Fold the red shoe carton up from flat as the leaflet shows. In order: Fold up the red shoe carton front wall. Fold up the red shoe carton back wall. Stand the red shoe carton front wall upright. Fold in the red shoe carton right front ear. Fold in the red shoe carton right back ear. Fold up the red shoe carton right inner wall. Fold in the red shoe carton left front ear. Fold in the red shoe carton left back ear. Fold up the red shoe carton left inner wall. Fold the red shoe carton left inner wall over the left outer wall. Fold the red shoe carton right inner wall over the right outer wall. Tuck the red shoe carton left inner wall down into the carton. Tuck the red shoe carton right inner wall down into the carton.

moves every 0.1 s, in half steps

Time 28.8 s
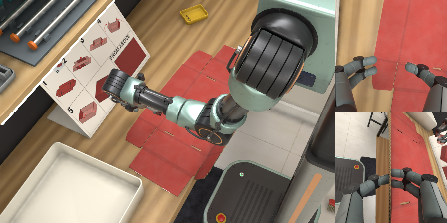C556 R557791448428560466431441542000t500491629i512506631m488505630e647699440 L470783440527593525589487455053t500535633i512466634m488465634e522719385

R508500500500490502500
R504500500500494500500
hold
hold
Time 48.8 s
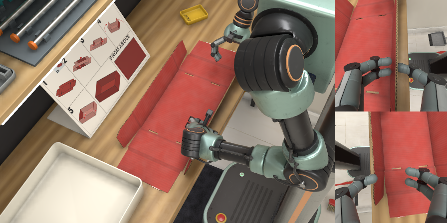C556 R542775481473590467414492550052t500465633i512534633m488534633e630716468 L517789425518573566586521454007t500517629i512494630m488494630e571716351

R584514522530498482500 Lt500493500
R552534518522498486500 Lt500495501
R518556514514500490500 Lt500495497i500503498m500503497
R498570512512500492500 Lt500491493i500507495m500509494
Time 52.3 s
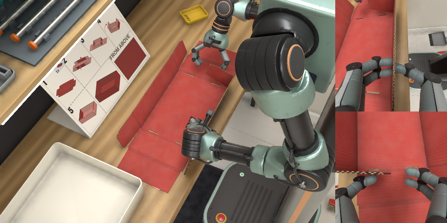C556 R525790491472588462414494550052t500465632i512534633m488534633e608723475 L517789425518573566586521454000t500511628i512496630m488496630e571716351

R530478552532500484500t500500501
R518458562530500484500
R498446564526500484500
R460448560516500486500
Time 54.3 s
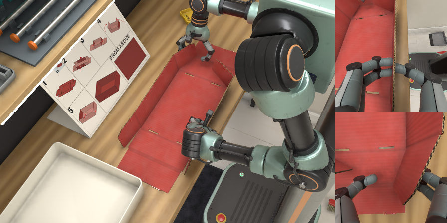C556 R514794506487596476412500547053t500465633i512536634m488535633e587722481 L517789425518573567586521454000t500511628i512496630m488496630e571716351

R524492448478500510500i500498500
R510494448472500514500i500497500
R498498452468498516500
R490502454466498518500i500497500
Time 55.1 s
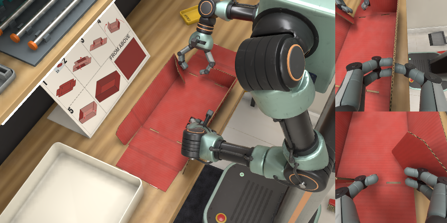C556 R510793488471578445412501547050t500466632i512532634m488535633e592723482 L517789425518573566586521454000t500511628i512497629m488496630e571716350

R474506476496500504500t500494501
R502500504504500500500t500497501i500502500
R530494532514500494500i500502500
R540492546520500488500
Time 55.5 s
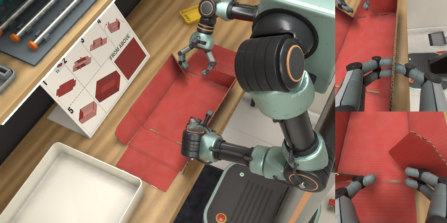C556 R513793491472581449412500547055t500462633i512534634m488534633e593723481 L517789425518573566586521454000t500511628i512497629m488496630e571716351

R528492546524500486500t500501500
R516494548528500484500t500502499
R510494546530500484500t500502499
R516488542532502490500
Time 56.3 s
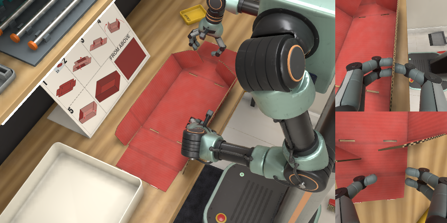C556 R523788509480598492414486548053t500464633i512534634m488534633e603723477 L517789425518573566586521454000t500511628i512497629m488496630e571716351

R532480532536504500500
R552488518534502506500
R576496502534500512500
R592502492534498516500
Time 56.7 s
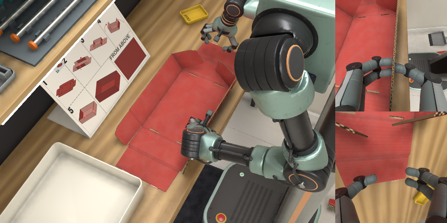C556 R536785513474595517415469544053t500465633i512534634m488535633e617721469 L517789425518573566586521454000t500511628i512497629m488496630e571716351

R596504486532498516500
R594504486530498516500
R588508488530498516500
R560526488518498510500
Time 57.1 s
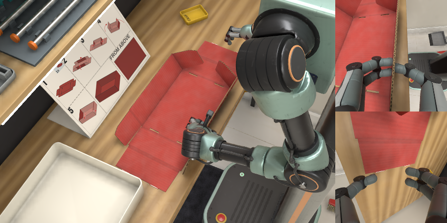C556 R556787511464586536419452534053t500465633i512534634m488535633e641709458 L518789424518573566586521454000t500511628i512497629m488496630e571716351

R532544488
R506552496
R492548502
R490530504
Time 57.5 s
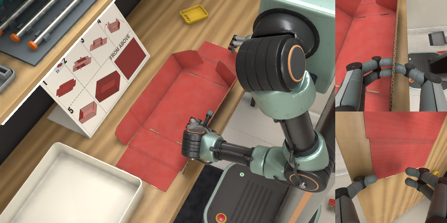C556 R557797510463585537420451533053t500465633i512534634m488535633e641709456 L518789425518573566586521454000t500511628i512497629m488496630e571716351

hold
hold
hold
R498500500
hold
hold
R496500500
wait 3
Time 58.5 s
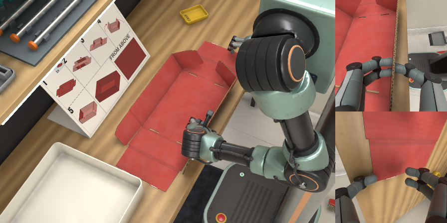C556 R557797510463585537420451534053t500465633i512534634m488535633e640710456 L518789425518573566586521454000t500511628i512497629m488496630e571716351

R514500492500504500500
R526500484500510500500 L500508502
R522500486 L500490502
R506500496 L500468502502500498500
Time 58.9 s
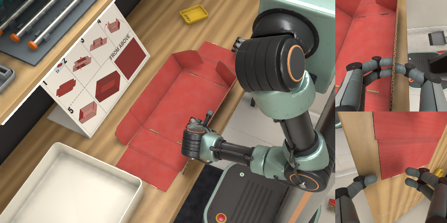C556 R561797508465585538421451537053t500465633i512534634m488535633e642708454 L518789424518573566586521453000t500511629i512497630m488496630e571716351

L498456502
L500462500502500498500
L500476500
hold
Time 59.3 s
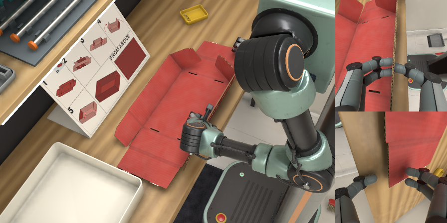C556 R561797508465585538421451537053t500465633i512534634m488535633e642708454 L518781425519572567586520454000t500511629i512497630m488497630e573715350

hold
L500500500502500500500
hold
hold
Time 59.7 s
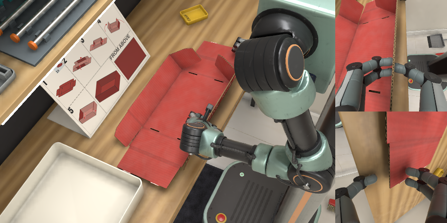C556 R561797508465585538421451537053t500465633i512534634m488535633e642708454 L518781425519572567586521454000t500511629i512497630m488497630e573715349

hold
hold
L500500498
R502500498 L502500496
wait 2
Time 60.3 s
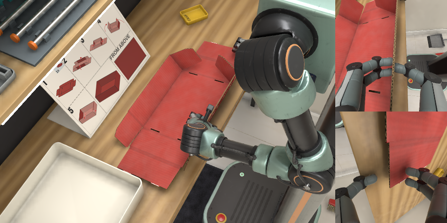C556 R561797508465585538421451537053t500465633i512534634m488535633e642708454 L518781424519572567586521454000t500511629i512497630m488497630e573714349

hold
R484498510
R466498520
R456500526
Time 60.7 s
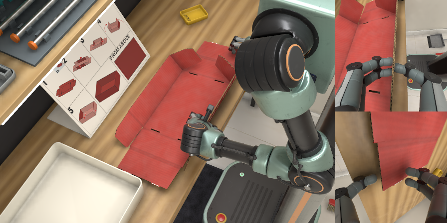C556 R557797510465585538421451537053t500465633i512534634m488535633e640709455 L518781424519572567586521454000t500511629i512497630m488497630e573714349

R456500526 L498502500
R474498516 L500518500
R492498504 L500534500498500500500
L502544498
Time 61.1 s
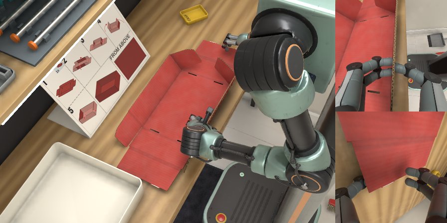C556 R552797513465585538421451537053t500464633i512534634m488535633e636713457 L518786424519572567586520453000t500511629i512497630m488497630e572715350

R500492498 L502542498498498502500
R498458492498500504500 L500526498
R494422484492500510500 L500512498
R486406474484500512500
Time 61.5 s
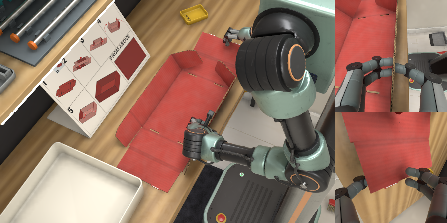C556 R552787511461585535424449539053t500464633i512534634m488535633e640710457 L518789424517572567586521454000t500511628i512497630m488496630e571715350

R478408466478500514500
R470416454474500514500
R464426446474500516500
R460436440472500518500
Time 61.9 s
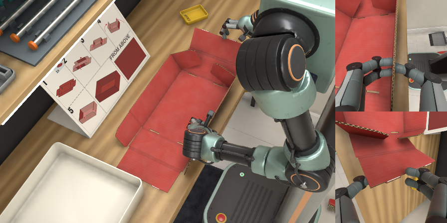C556 R545770500451585520430448548053t500464633i512534634m488535633e645707458 L518789424517572567586521454000t500511628i512497630m488496630e571716350

R460452438468498518500
R458464434466498518500
R456478434466500518500t500501499
R456492438466500516500
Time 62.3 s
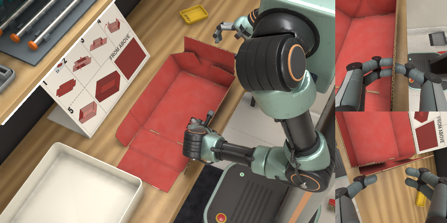C556 R537763486440580499436452560053t500465632i512534634m488535633e643707452 L518789424517572567586521454000t500511628i512497630m488496630e571716350

R458506444466498514500
R462516450466496516500
R468524454466498516500
R474534462472500514500t500500501
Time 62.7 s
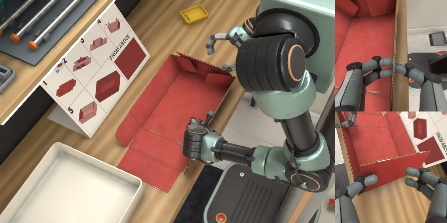C556 R530766475432570480440461570051t500466631i512534634m488535633e638709451 L518789424517573567586521454000t500511628i512497630m488496630e571716350

R474542464476500514500
R480546470486500510500t500499501
R486538480494500504500t500498501
R498496504504500498500
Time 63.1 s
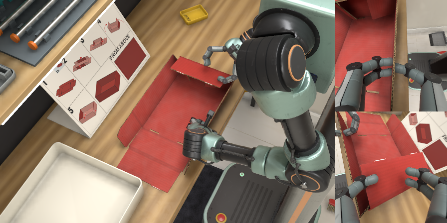C556 R527774470428565474442464573050t500467632i512534634m488535633e634711449 L518789424517572567586522454000t500511628i512497630m488496630e571716350

R512456526514500492500t500497502
R522448540522500486500t500497502
R524462544528502484500
R526476546530502484500t500498501
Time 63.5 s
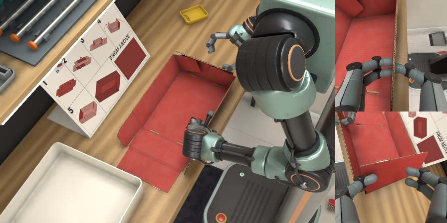C556 R532765479435574486438458567053t500464633i512534634m488535633e639709451 L518789424517572567586521454000t500511628i512497630m488496630e571716350

R530484548532502484500
R532492552532502486500
R534500556534502486500
R534512558532502484500t500500499
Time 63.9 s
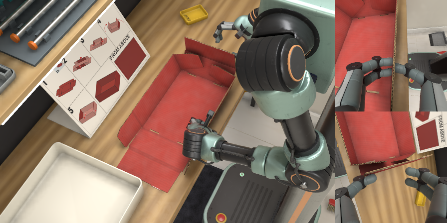C556 R539764490443582504434451557054t500463634i512534634m488535633e643707455 L518789424517572567586521454000t500511628i512497630m488496630e571716350

R532522560530502482500
R532536562530502482500t500501499
R530544558530500484500
R520532536520500490500
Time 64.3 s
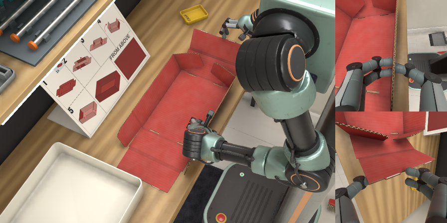C556 R547772503453585522428448546053t500464633i512534634m488535633e645707460 L518789424517572567586521454000t500511628i512497630m488496630e571716350

Rt500501500
hold
hold
hold
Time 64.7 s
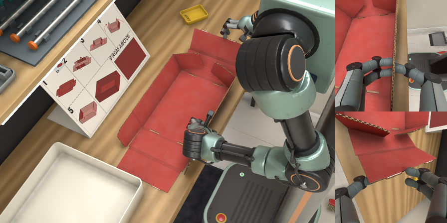C556 R547772504453585523428448546052t500465633i512534634m488535633e645706459 L518789424517572567586521454000t500511628i512497630m488496630e571716350

hold
R494500500
hold
hold
hold
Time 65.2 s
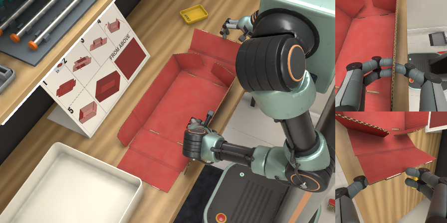C556 R547772504453585523428448546052t500465633i512534634m488535633e645707459 L518789424517572567586521454000t500511628i512497630m488496630e571716350

R510478508494498496500t500505497i500495497m500495497
R522456512486494494500
R520440492478494494500t500503498i500499500m500499500
R508436462470496496500t500502500i500499500m500498500
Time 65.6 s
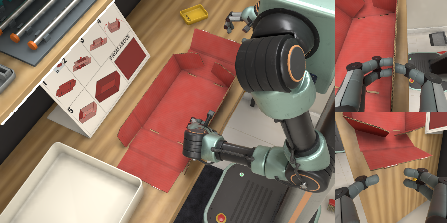C556 R550765504455588514425454548044t500469630i512531631m488531631e652701476 L518789424517573567586521454000t500511628i512497630m488496630e571716350

R490460424460496498500t500499499i500498499
R478492396454494500500t500500501i500498499m500498499
R476514384454492504500t500501499
R480530384458492508500 L500512498
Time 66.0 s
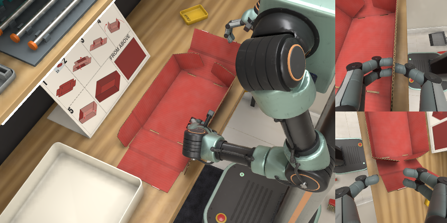C556 R548761484455588485423470557043t500469630i512530631m488530631e650704469 L518789424517572567586521454000t500511628i512497630m488496630e571716350

R482540388460492510500t500501499
R480548396462488510500
R470562418470476510500
R462570440478468512500
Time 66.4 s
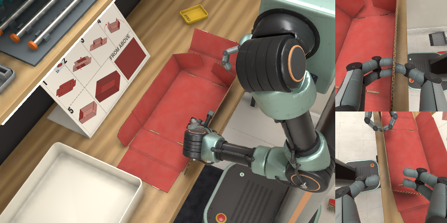C556 R544771461452577458419479555042t500470629i512530631m488529631e640708450 L518789424517572567586522454000t500511628i512497630m488496630e571716351

R472546470488478508500
R488516490
hold
R498500500500500500500
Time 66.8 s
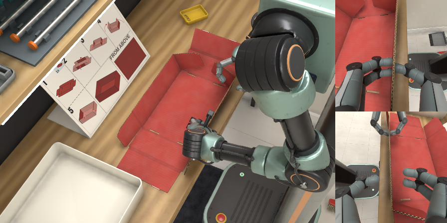C556 R540777457454573450415479548042t500470629i512530631m488529631e634712450 L518789424517572567586521454000t500511628i512497630m488496630e571715350

hold
hold
R494524504t500504500i500495499m500495499 L500508498498502498500t500489494i500508495m500509495
R490548506t500505500 L500504496498504498500t500496498i500503498m500503498
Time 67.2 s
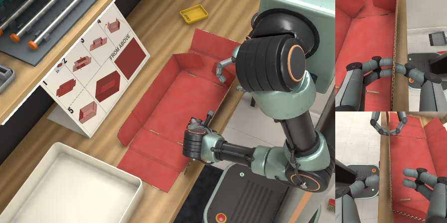C556 R540778457453573450415479548041t500470629i512529631m488529631e633712451 L518789424518573566586521454000t500511628i512497630m488496630e571716351

R486560508t500505500i500495500m500495500 L502500496500504500500t500501500i500499500m500499500
R488554506i500495500m500495500 L502492496500504500500t500502500i500498500m500498500
R494532502t500502500i500495500m500495500 L506472494t500504500i500497500m500497500
R498510500t500502500i500495500m500495500 L510450492t500504500i500496500m500496500
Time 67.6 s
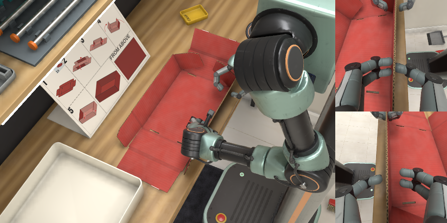C556 R538789459454573449415479548030t500475629i512522631m488522630e629715453 L518787424520573566585521451003t500514629i512494630m488494630e572715350

Rt500503500i500495500m500495500 L512442488498500500500t500512500i500485500m500485500
Rt500503500i500495500m500495500 L506444482494500502500t500519501i500478500m500478500
R502500500t500504500i500495500m500495500 L488466460482498504500t500520507i500479504m500479504
Rt500504500i500495500m500495500 L472488440470494506500t500512504i500483504m500483503
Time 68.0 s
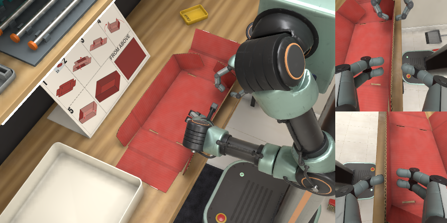C556 R538789459453573450415479548021t500478630i512517630m488517630e629715453 L519776418518577561585519451039t500531631i512476631m488476631e576712346

Rt500504500i500495500m500495500 L462498428464492508500t500504502i500490503
Rt500504500i500495500m500495500 L460500424462494508500t500500499
Rt500504500i500495500m500495500 L462500426462494508500
Rt500504500i500495500m500495500 L464504434464494508500
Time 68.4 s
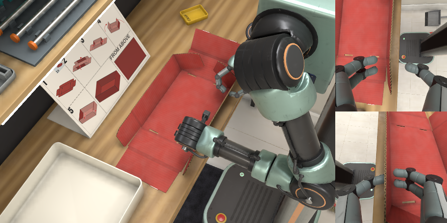C556 R538789458454573450415479548011t500483630i512511631m488511630e629715453 L511777402511592539587511451052t500535633i512466634m488466633e571712338

Rt500505500i500495500m500495500 L470524452470496508500i500499500
Rt500505499i500495500m500495500 L476548472478498508500
Rt500505499i500496500m500496500 L482568488484498506500
Rt500505500i500497500 L486572498490500506500
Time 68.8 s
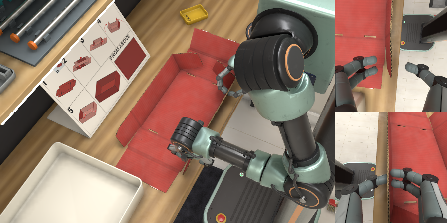C556 R538789459454573450415479548001t500488630i512506631m488506631e629715453 L505786395505597523587507452053t500535633i512466634m488466633e569714342

Rt500504497i500497498m500496498 L492548500494500504500
Rt500509493i500493495m500492495
Rt500513489i500489492m500488491 L500500500
Rm500489492
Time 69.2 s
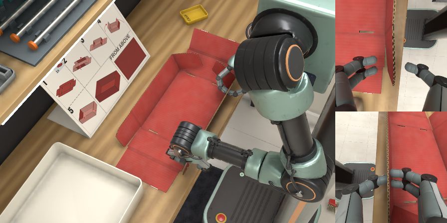C556 R538789459454573450415479548000t500490629i512505630m488505630e629715453 L504792395503598520587507452053t500535633i512466634m488466633e568715345

Rt500514491i500488493m500487492
Rm500488493
R502500500
R504500500t500513491
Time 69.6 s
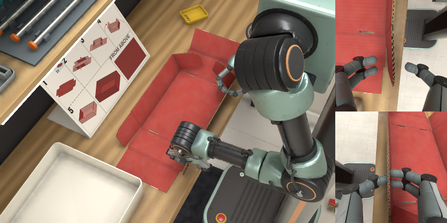C556 R538789459453573450415479548000t500490629i512505630m488505630e629715453 L504792395503598520587507452053t500535633i512466634m488466633e569715345

hold
hold
hold
R502506500 L470504514
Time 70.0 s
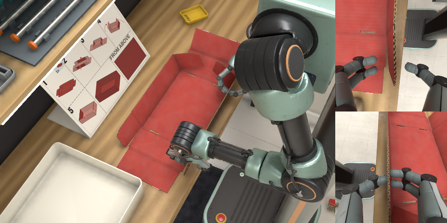C556 R538789459453573450415479548000t500490629i512505630m488505630e629715453 L504792395503598520587507452053t500535633i512466634m488466633e569715345

R502512500 L440510528
L428504538504500498500
L432498546510500494500
L446490556514500492500
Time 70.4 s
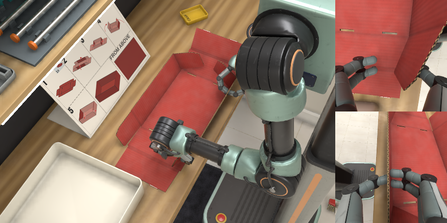C556 R538790459453573450415478548000t500490629i512505630m488505630e629715453 L489793403506597525587507452053t500536633i512466634m488466633e555721350

L460486566518500490500
R504510500 L480486570524500486500
L494490570530500482500
L510494562534500480500
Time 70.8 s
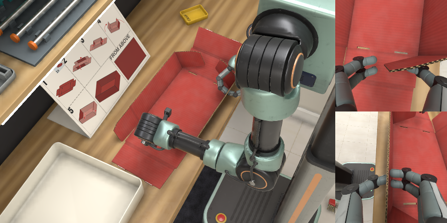C556 R538790459453573450415478549000t500490629i512505630m488505630e629715453 L486790418517589542588506453053t500536633i512466634m488466633e545723356

L518498552532498482500
L524500542526498486500
L530500536520500490500
L532502532514500494500
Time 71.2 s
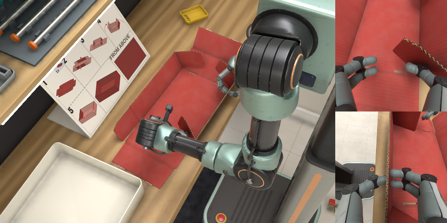C556 R538790459453573450415478549000t500490629i512505630m488505630e629715453 L491790427525579557589505454053t500535633i512466634m488466633e544723357

L528502524508500496500
L496500494496500502500
L464496464484500508500
L458494446476498512500
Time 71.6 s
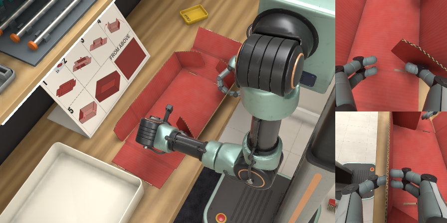C556 R538790458453573450415478549000t500490629i512505630m488505630e629715453 L489790424522582552588506454052t500535633i512466634m488466633e544723357

L468492440472498516500
L474486440470500518500
L470478444468502518500
L458460452470500516500
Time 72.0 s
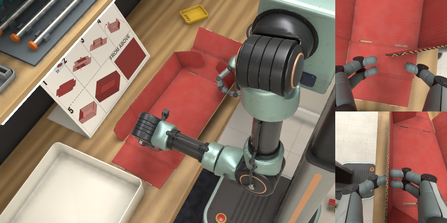C556 R538790458453573450415478549000t500490629i512505630m488505630e629715453 L482787411511594533588506452053t500535633i512466634m488466633e544723353

L444444466474500514500
L428448500480502506500
L418460534486502498500
L414468552490502494500
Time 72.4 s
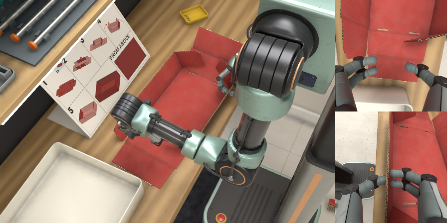C556 R538790458453573450415478549000t500490629i512505630m488505630e629715453 L466777412509597521587503451053t500535633i512466634m488466633e533723359

L416476556492502496500
L420490558494502498500
L432510554496500500500
L456534540498500502500
